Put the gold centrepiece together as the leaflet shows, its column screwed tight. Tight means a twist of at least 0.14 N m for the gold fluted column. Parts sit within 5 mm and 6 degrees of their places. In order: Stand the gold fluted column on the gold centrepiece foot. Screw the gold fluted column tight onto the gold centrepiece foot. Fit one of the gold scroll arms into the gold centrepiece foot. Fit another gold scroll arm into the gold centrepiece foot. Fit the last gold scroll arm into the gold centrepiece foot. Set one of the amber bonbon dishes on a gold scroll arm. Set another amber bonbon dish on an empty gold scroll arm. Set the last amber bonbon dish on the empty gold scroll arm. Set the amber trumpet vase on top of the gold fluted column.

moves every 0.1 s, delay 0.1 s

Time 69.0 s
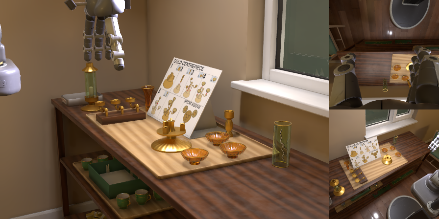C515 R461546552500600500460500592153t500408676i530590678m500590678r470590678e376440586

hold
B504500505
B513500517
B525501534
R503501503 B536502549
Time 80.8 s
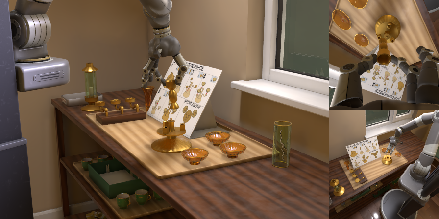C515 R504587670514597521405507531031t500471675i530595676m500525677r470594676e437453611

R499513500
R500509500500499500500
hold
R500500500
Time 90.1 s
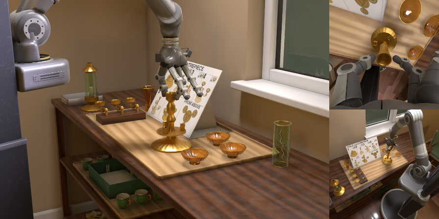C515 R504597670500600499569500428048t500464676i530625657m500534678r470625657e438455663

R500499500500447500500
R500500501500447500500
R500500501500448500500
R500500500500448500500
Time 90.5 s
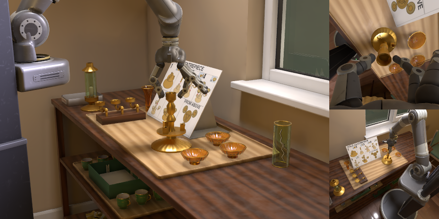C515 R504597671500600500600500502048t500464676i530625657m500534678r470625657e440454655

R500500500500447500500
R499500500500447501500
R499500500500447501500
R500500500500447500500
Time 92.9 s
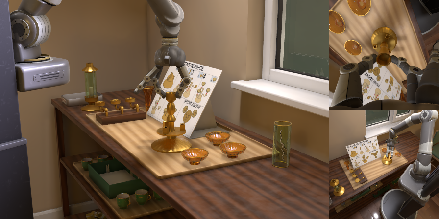C515 R504597670500600500402500519032t500471676i530620661m500525677r470620661e448458629

R499499500500541500500t500528489i500492506r500492506
R499499501500549500500i500492506r500492506
R499499501500553500500i500492505r500492505
R499499501500554500500
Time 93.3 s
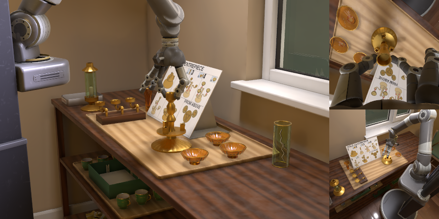C515 R504597670500600500433500574031t500471675i530611668m500525677r470611668e447456635

R499499501500554500500
R499499501500554500500i500495503r500495503
R499499500500554500500i500494503r500494503
R499499501500553500500
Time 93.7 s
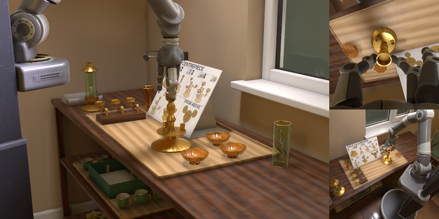C515 R504598670500600500498500600031t500471675i530605671m500525677r470605671e445455641

R499499501500553500500
R500499501500554500500i500496502r500496502
R500499501500554500500
R499499501500554500500
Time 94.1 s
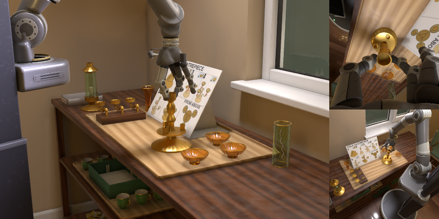C515 R504598670500600500571500570031t500471675i530599674m500526677r470599674e443455648

R500499501500554500500
R500499501500554500500
R500499500500553500500
R500499500500553500500
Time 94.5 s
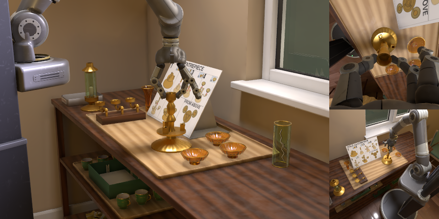C515 R504598670500600500600500496031t500471675i530597676m500526677r470597676e441455655

R500499500500554500500
R500499500499553500500
R500499500499553500500
R499499500500553500500
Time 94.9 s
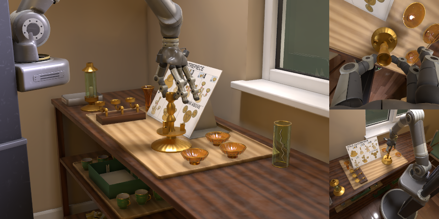C515 R504598670500600500557500418031t500471675i530597676m500526677r470597676e438456665

R499499500500553499500e494503515
R499499500500553500500
R499499500500553500500
R499499500500553500500
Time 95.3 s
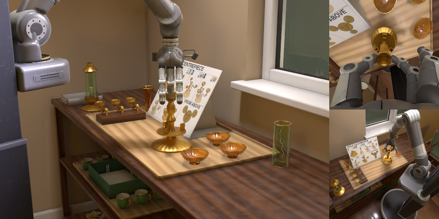C515 R504598670500600500489500401031t500471675i530597676m500526677r470597676e436457670

R499499500500553500500
R499499500500553500500
R499499500499552500500
R499499500499552500500
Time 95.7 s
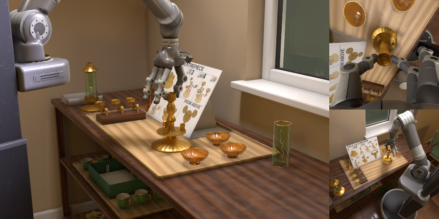C515 R504598670500600500420500440031t500471675i530597676m500526677r470597676e433460680

R499499500500550500500
R499499500500546500500e494511518
R499499500500533500500
R499499500500514500500
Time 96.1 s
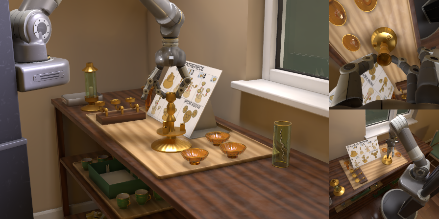C515 R504598670500600500401500512031t500471675i530597676m500525677r470597676e430466690

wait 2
Rt500514495i500499500m500480493r500499500
R499499500500500500500t500499500i500501500m500499500r500499500
Rt500498500i500501500m500501500r500501500
Rt500498500m500502500r500501500
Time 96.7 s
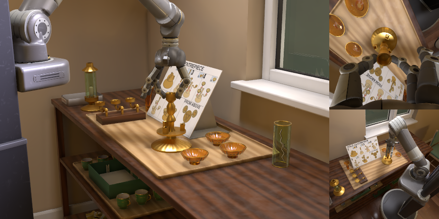C515 R504598670500600500403500525034t500470676i530597676m500527678r470596676e429467691

Rt500497500i500499500m500503500
Rt500496500i500507496m500506500r500507496
Rt500495500i500514491r500515491
Rt500497500i500520487r500520487
Ri500516489r500516489
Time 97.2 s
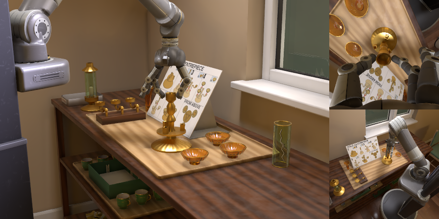C515 R504597671500600500403500525044t500465676i530603673m500532678r470603673e429467691

Ri500513491r500514490
R500500500500490500500i500509493r500509493
R500500499500474500500i500506495r500506495
R500500499500460500500
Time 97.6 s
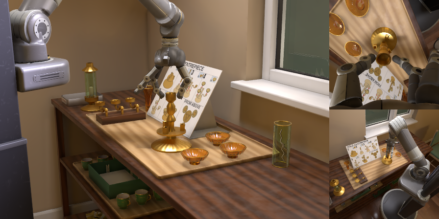C515 R504598671500600500402500519046t500464676i530622660m500533678r470622660e430466691

R500500499500451500500i500504496
R500499500500448500500r500501499
R500499500500448500500
R500500500500447500500
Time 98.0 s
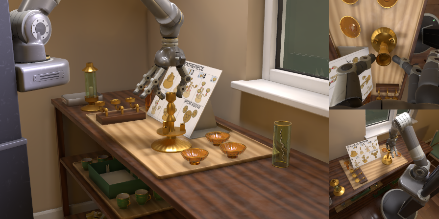C515 R504598670500600500418500442047t500464676i530622660m500533678r470624657e433460679

R500500499500447500500
R501499500500447500500
R500500500500448500500
R500500500500448500500
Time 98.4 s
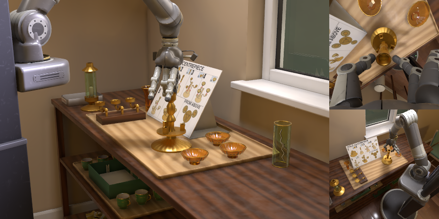C515 R504598670500600500476500403047t500464676i530622660m500533678r470624657e435458672

R500500500500447501500
R501499500500447501500
R501500500501447500500
R500500500501448500500
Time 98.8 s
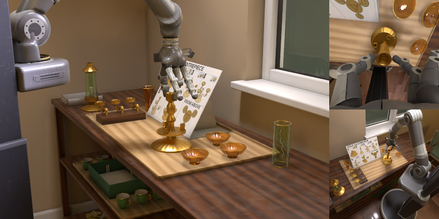C515 R504597670500600500563500422047t500464676i530622660m500533678r470624657e438455662

R500500500500448500500e507498480
R500500501500447500500
R500500500500447500500
R500500500500447500500
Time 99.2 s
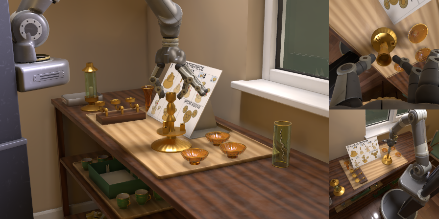C515 R504598670500600500598500482047t500464676i530622660m500533678r470624657e440455655

R500500501500448500500
R500500500500448501500
R499500500500447501500
R499500500500447500500
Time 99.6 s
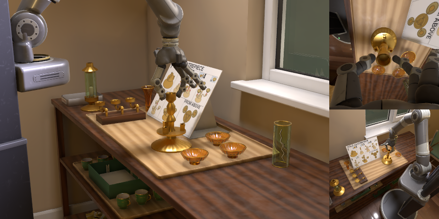C515 R504598671500600500581500559047t500464676i530622660m500533678r470624657e443455648

R499500500500448500500
R500500500500448500500
R500500500500447500500
R500500500500447500500
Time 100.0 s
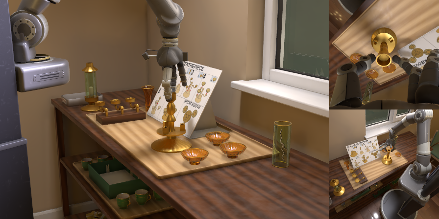C515 R504598671500600500512500599047t500464676i530622660m500533678r470625657e445455642

R499499500500447500500
R499500500500448500500
R500500499500448500500
R500500499500450500500
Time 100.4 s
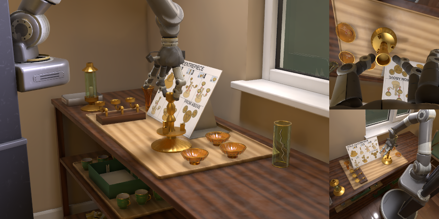C515 R504598671500600500429500570047t500464676i530622660m500533678r470625657e447457633

R500500500500455500500
R500500500500468500500
R500500500500485500500
hold
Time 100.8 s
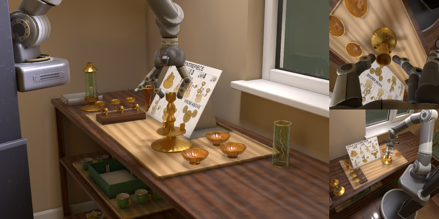C515 R504597670500600500402500521047t500464676i530622660m500533678r470625657e448458629

hold
Rt500508500i500503497m500492500
Rt500512500m500489500
Rm500489500
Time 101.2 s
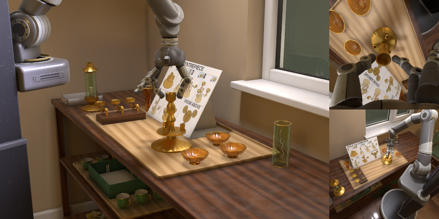C515 R504597670500600500402500519037t500468676i530621660m500528678r470625657e448458629

Rt500505498i500502498m500493498r500498502
Rt500514494i500499500m500479491r500493506
Rt500524490i500496503m500465483
R500500500500509500500t500526489i500494505m500464482r500492506
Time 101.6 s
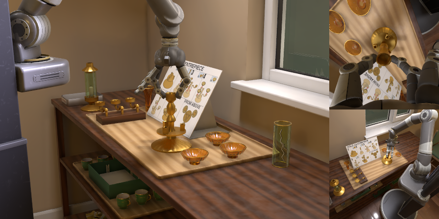C515 R504598670500600500402500519033t500470676i530618663m500525677r470621660e448458629

R500499500500526500500t500528489i500495504m500462482r500492506
R500499500500541500500i500496502r500492506
R499499501500549500500i500497502r500492505
R499499501500552500500r500492505
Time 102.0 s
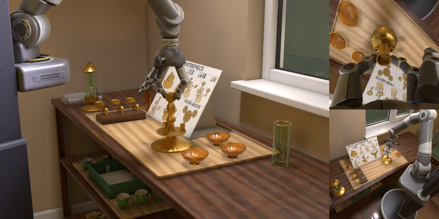C515 R504598670500600500420500560031t500471675i530610669m500525677r470612667e448457632

R500499500500553500500i500494504r500492505
R500499500500553500500i500495503r500492505
R499499500500553500500i500497502r500492505
R499499500500553500500i500499501r500494503
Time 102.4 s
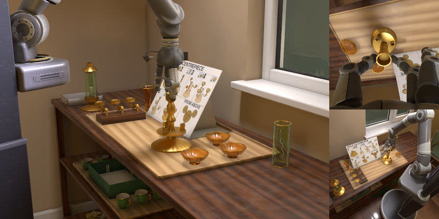C515 R504598670500600500489500599031t500471675i530605672m500525677r470603673e446456639

R500499500500553500500i500498501
R500499500500553500500i500500499
R499499500500552500500i500502499r500497501
R499499500500553500500i500499500e496499513
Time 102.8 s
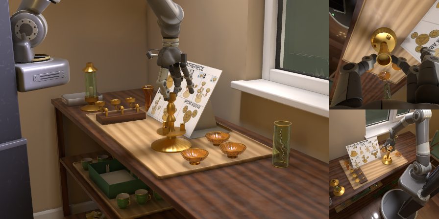C515 R504598670500600500565500576031t500471675i530604673m500525677r470598675e443455646

R500499500500553500500i500496502
R500499500500553500500i500501499
R499499500500553500500
R499499500500553500500
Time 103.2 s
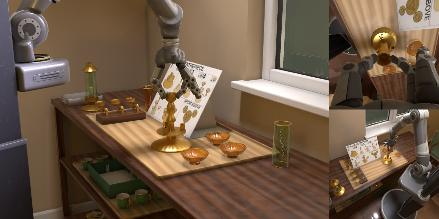C515 R504598670500600500600500505031t500471675i530600675m500525677r470595676e441454652

R499499500500553500500
R499499500500553500500
R499499500500553500500
R500500500500552500500
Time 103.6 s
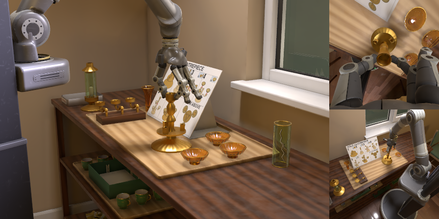C515 R504598670500600500572500431031t500471675i530603673m500525677r470595676e439455660

R500500500500552500500
R499499500500553500500
R499499500500553500500
R499500500500553500500e495506517
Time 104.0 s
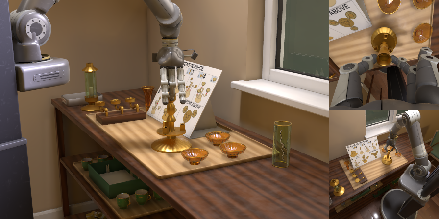C515 R504598670500600500499500400031t500471675i530603673m500525677r470595676e436456669

R499500500500553500500
R499499500500553500500
R499500500500553500500
R499500500500553500500
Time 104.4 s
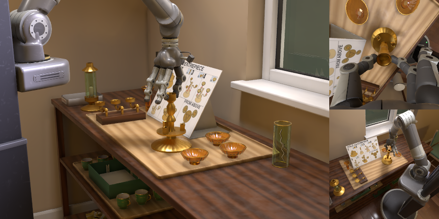C515 R504598670500600500427500432031t500471675i530603673m500525677r470595676e434459677

R499499500500552500500
R499500500500550500500
R499500500500545500500
R499499500500532500500e496508513
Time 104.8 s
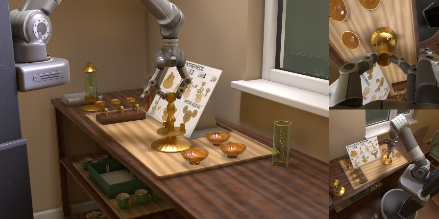C515 R504598670500600500400500504031t500471675i530603673m500525677r470595676e431465688

R499500500500515500500
hold
R499499500
hold
Rt500514496i500502499m500479493
Rt500499500i500501500m500499500
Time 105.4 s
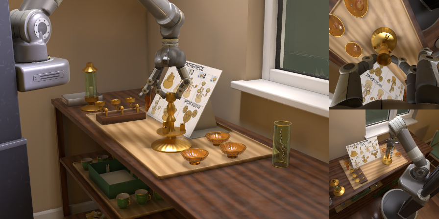C515 R504598670500600500403500525031t500471675i530603673m500525677r470595676e430467692

Rt500498500m500501500
Rt500498500m500502500
Rt500498500i500499501m500503500
Rt500496500i500506496m500506500r500508496
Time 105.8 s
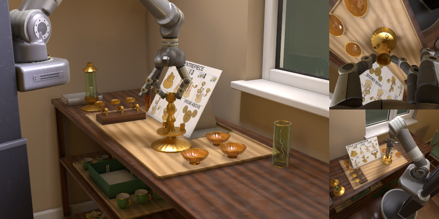C515 R504598670500600500403500524037t500467676i530604673m500528677r470595676e430467691

Rt500495500i500513491r500517491
Ri500511492r500517490
Rt500499500i500511492m500502500r500516489
Ri500510492r500514489
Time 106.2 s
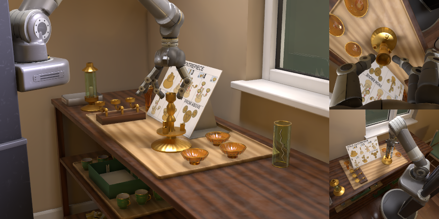C515 R504598670500600500403500524046t500463676i530614666m500533678r470610668e430467691

R500500500500491500500i500509492r500511491
R500500500500474500500r500507494
R500500499500459500500i500503497r500504497
R500500499500451500500i500503497
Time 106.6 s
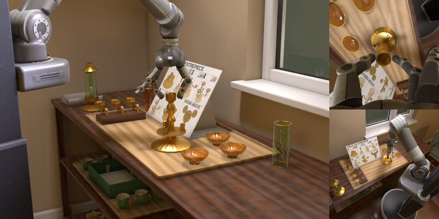C515 R504598671500600500400500498047t500464676i530620661m500533678r470623658e430465689

R500500499500448500500i500503497
R500499500500447500500i500503497
R501499500500448500500i500503497
R501500500500448500500i500503497
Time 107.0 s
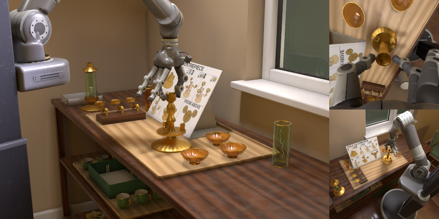C515 R504598670500600500439500420047t500464676i530618663m500533678r470624657e434459677

R501500500500447500500i500506494e508492475
R500500500500447500500
R500499499501447500500
R500500500500447501500
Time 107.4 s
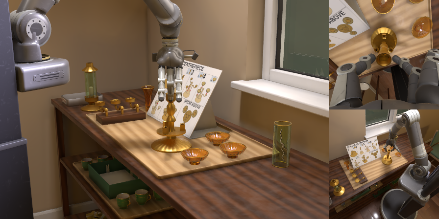C515 R504598670500600500517500401047t500464676i530619662m500533678r470624657e437456667

R500500500500448500500
R500500501500448500500
R500500500500447500500
R501499500500447500500
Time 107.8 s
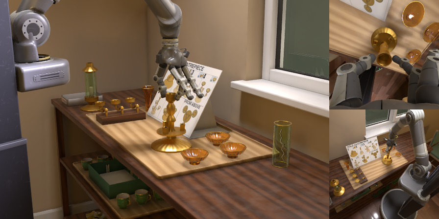C515 R504598670500600500577499436047t500464676i530619662m500533678r470624657e439455661

R500500500500448501500
R500500500500448501500
R500500500500447500500
R500500501500447500500
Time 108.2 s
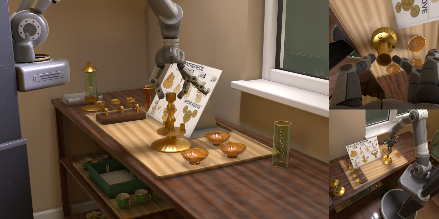C515 R504598670500600500597500523047t500464676i530619662m500533678r470624657e442455652

R499500501500448501500
R500500500500448501500
R500500500501447500500
R499500500501447500500
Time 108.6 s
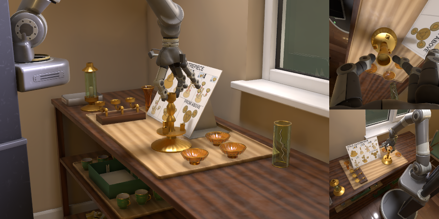C515 R504598671500600500559500581047t500464676i530619662m500533678r470624657e443455647

R499500500500448500500
R500500500500448500500
R500500500500447500500
R500500499500447500500
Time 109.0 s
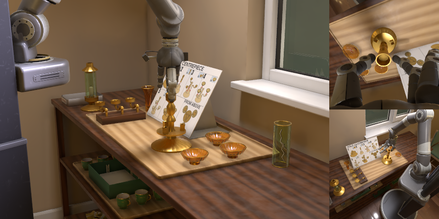C515 R504598671500600500472500596047t500464676i530619662m500533678r470624657e446456638

R499500500500447500500
R499500500500447500500
R500500500500450500500
R500500499500455500500
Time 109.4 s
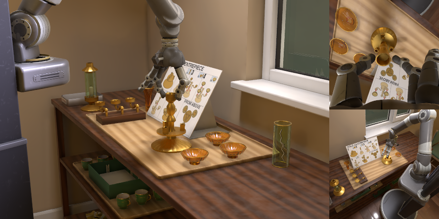C515 R504598671500600500416500554047t500464676i530619662m500533678r470624657e447457633

R500500500500468500500
R500500500500486500500
hold
hold
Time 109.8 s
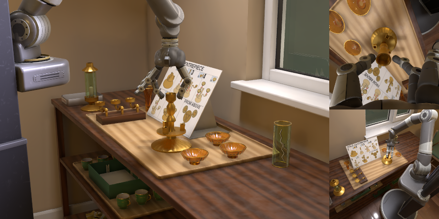C515 R504598670500600500402500518047t500464676i530619662m500533678r470624657e449458629

Rt500508500m500493500
Rt500512500m500489500
Rm500489500
Rt500504498i500505496m500494498r500498502
Rt500513495i500502499m500479492r500493506
